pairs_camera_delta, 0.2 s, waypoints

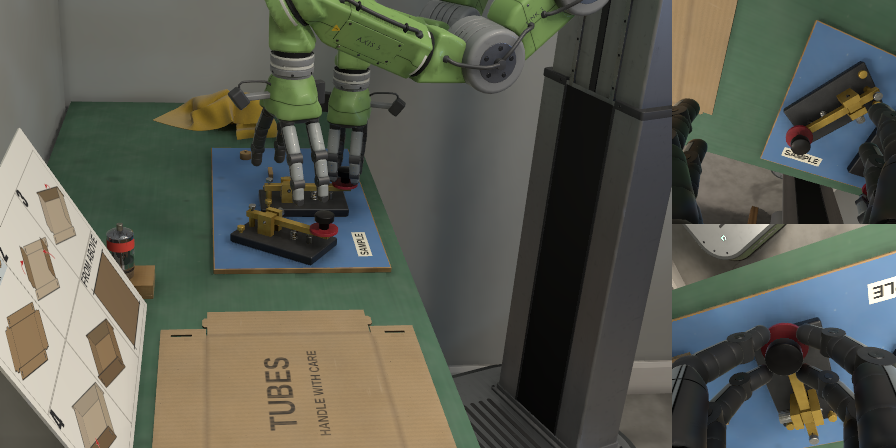R 16 -90 1654, -5 90 43, -14 42 -90, 20, tips 18 -18 146, 18 18 147, -18 18 147, -18 -18 146. L -68 -71 1395, -5 90 43, -45 -41 80, 126, tips 18 74 147, 18 -74 147, -18 -74 147, -18 74 147. Base. Camera 705, 5 -90 -43

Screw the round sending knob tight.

R: position x=+0 y=+0 z=+0 rotation rx=+1.5 ry=-25.4 rz=-12.1 thumb thumb_x=+0 thumb_y=+0 thumb_z=+0 index index_x=+0 index_y=+0 index_z=+0 middle middle_x=+0 middle_y=+0 middle_z=+0 ring ring_x=+0 ring_y=+0 ring_z=+0 | L: position x=+0 y=+0 z=+0 rotation rx=+0.0 ry=+0.0 rz=+0.0 | base forward=+0 left=+0 turn_left=+0.0
